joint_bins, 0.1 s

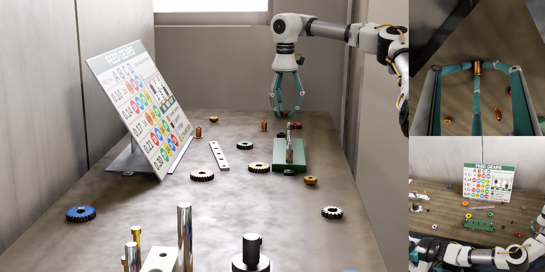R joints 26 108 -15 57 -73 96 36, 420 -755 906, 0 0 -100, -31 95 0, 31, tips 0 -22 200, 19 11 199, -19 11 199. Torso joints 157. Base. Camera 429 957 1324, 14 -95 -28, -99 -15 -1

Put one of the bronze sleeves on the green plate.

128 128 128 128 128 128 128 45 128 128 128 128 128 128 128 128 128 128 128 128 128
